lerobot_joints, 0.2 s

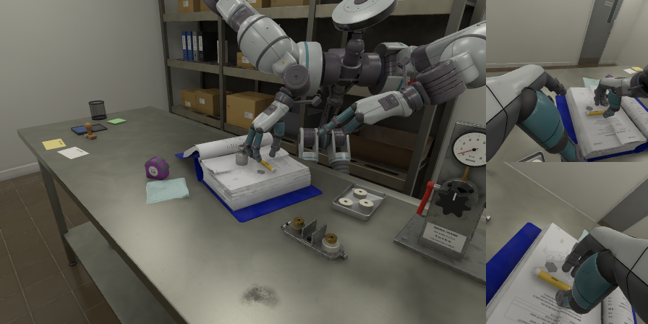R joints 0 133 16 130 76 -74 125, 586 -395 112, -7 -3 -100, 51 -86 -1, 37, tips 22 29 153, 30 87 154, 6 86 155. L joints 145 20 -121 89 -5 35 159, 688 -194 226, -53 -43 -73, -59 80 -5, 84, tips 22 14 152, 30 -130 154, 8 -50 80. Torso joints 418. Camera 1464 -463 477, -91 0 -41, -1 100 1
{"right_j1.pos": -0.5, "right_j2.pos": 133.4, "right_j3.pos": 16.0, "right_j4.pos": 129.9, "right_j5.pos": 75.7, "right_j6.pos": -73.7, "right_j7.pos": 124.8, "right_grip.pos": 31, "right_thumb_x.pos": 21.8, "right_thumb_y.pos": 29.4, "right_thumb_z.pos": 152.6, "right_index_x.pos": 30.2, "right_index_y.pos": 86.7, "right_index_z.pos": 154.5, "right_middle_x.pos": 6.1, "right_middle_y.pos": 86.3, "right_middle_z.pos": 154.7, "left_j1.pos": 144.7, "left_j2.pos": 19.7, "left_j3.pos": -121.5, "left_j4.pos": 89.4, "left_j5.pos": -4.7, "left_j6.pos": 34.9, "left_j7.pos": 158.7, "left_grip.pos": 70, "left_thumb_x.pos": 21.6, "left_thumb_y.pos": 14.2, "left_thumb_z.pos": 151.7, "left_index_x.pos": 30.0, "left_index_y.pos": -129.7, "left_index_z.pos": 153.6, "left_middle_x.pos": 7.6, "left_middle_y.pos": -50.0, "left_middle_z.pos": 79.9, "t1.pos": 418.5}

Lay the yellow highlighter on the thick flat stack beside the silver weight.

{"right_j1.pos": 3.5, "right_j2.pos": 133.1, "right_j3.pos": 16.3, "right_j4.pos": 129.6, "right_j5.pos": 79.2, "right_j6.pos": -75.1, "right_j7.pos": 121.2, "right_grip.pos": 31, "right_thumb_x.pos": 21.9, "right_thumb_y.pos": 29.4, "right_thumb_z.pos": 152.7, "right_index_x.pos": 30.2, "right_index_y.pos": 86.8, "right_index_z.pos": 154.4, "right_middle_x.pos": 6.1, "right_middle_y.pos": 86.2, "right_middle_z.pos": 154.8, "left_j1.pos": 144.7, "left_j2.pos": 19.7, "left_j3.pos": -121.5, "left_j4.pos": 89.4, "left_j5.pos": -4.7, "left_j6.pos": 34.9, "left_j7.pos": 158.7, "left_grip.pos": 70, "left_thumb_x.pos": 21.6, "left_thumb_y.pos": 13.5, "left_thumb_z.pos": 151.9, "left_index_x.pos": 29.9, "left_index_y.pos": -129.7, "left_index_z.pos": 153.6, "left_middle_x.pos": 7.7, "left_middle_y.pos": -50.1, "left_middle_z.pos": 79.8, "t1.pos": 418.5}
